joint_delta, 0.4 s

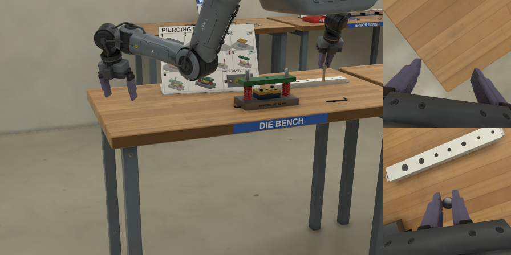R joints 83 80 -118 95 -35 -19 -54, 458 -568 125, 38 -19 -90, -45 -90 0, 21. L joints 25 -2 14 79 36 -101 71, 559 317 116, 11 -22 -97, -88 -48 1, 94. Torso joints 611. Base. Camera -956 1050 566, 78 -53 -32, -56 -83 -1

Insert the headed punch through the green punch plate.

R541517552628405468476479 B500500500
